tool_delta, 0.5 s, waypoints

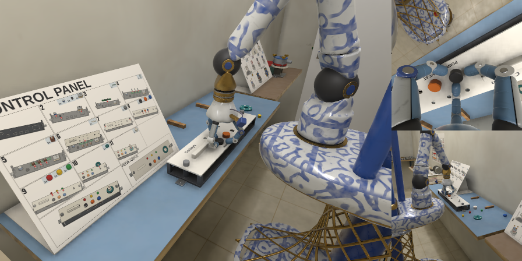R 87 390 639, 0 100 0, -100 0 1, 34, tips 0 -27 131, 21 11 131, -22 11 131. Base. Camera 433, 2 48 88, 100 -3 0

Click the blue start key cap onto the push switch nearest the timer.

R409496467501500508505t500499501i503502501m498502501 B500500500
